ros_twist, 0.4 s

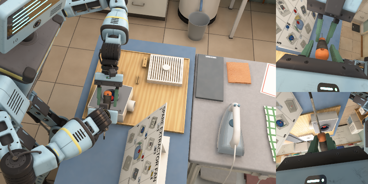R 436 -113 219, -8 66 -75, -99 -11 1, 26. L 433 -80 238, 8 -70 -71, -99 -12 1, 56. Base. Camera 686 -894 1434, -9 60 -80, 98 21 4

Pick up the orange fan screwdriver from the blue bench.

right_twist: {linear: {x: 0.000, y: 0.000, z: 0.000}, angular: {x: 0.00, y: 0.00, z: 0.00}}
right_gripper: {position: 0.014}
left_twist: {linear: {x: 0.000, y: -0.009, z: -0.009}, angular: {x: 0.00, y: 0.00, z: 0.00}}
left_gripper: {position: 0.056}
cmd_vel: {linear: {x: 0.000, y: 0.000}, angular: {z: 0.000}}
